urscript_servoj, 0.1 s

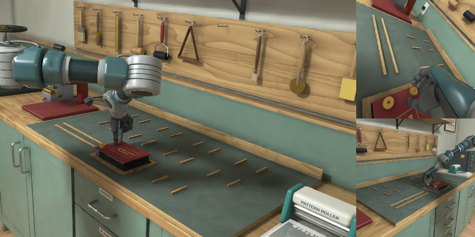R joints 91 75 -118 115 48 -35 49, 494 -274 71, 1 0 -100, 97 24 1, 31, tips 15 25 125, 24 70 126, 6 70 125, -10 40 66, -21 39 59. Torso joints 709. Base. Camera -762 -842 612, 92 24 -31, 28 -96 6
servoj([1.5968, 1.3115, -2.0676, 2.0014, 0.8373, -0.6160, 0.8489])
rq_move(174)
set_thumb([0.015, 0.025, 0.125])
set_index([0.024, 0.070, 0.126])
set_middle([0.006, 0.070, 0.125])
set_ring([-0.010, 0.040, 0.066])
set_little([-0.021, 0.039, 0.059])
set_torso([0.709])
set_base([0.000, 0.000, 0.0000])

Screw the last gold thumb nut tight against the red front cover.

servoj([1.6666, 1.3146, -2.1376, 1.9213, 1.2133, -0.4739, 0.3066])
set_little([-0.022, 0.039, 0.059])
set_base([0.000, 0.000, -0.0002])
